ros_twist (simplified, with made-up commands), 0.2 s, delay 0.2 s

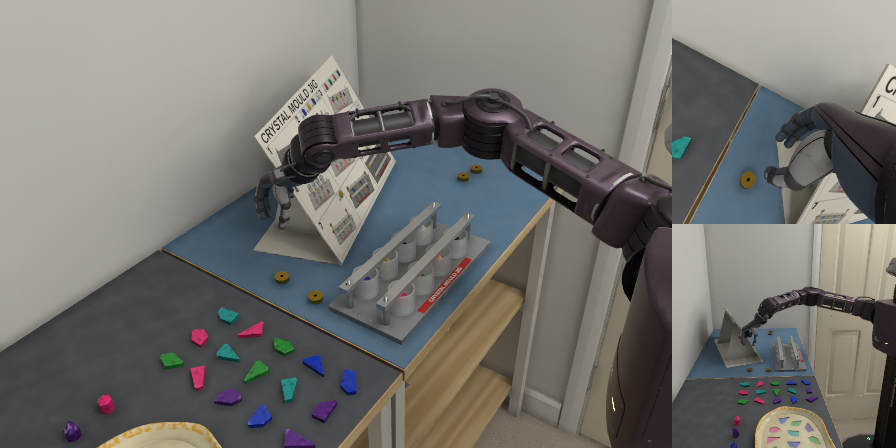R 677 -257 146, 8 16 -98, 87 -49 -1, 32, tips 13 18 104, 20 62 105, 5 63 105, -8 34 55, -18 33 49. Base. Camera 237 561 759, 30 -77 -57, -94 -33 -6

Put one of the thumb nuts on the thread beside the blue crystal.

twist: {linear: {x: 0.000, y: 0.001, z: -0.102}, angular: {x: -0.33, y: 0.12, z: 0.35}}
gripper: {position: 0.036}
thumb: {thumb_x: 0.000, thumb_y: 0.000, thumb_z: 0.000}
index: {index_x: 0.000, index_y: 0.000, index_z: 0.000}
middle: {middle_x: 0.000, middle_y: 0.000, middle_z: 0.000}
ring: {ring_x: 0.000, ring_y: 0.000, ring_z: 0.000}
little: {little_x: 0.000, little_y: 0.000, little_z: 0.000}
cmd_vel: {linear: {x: 0.000, y: 0.000}, angular: {z: 0.00}}
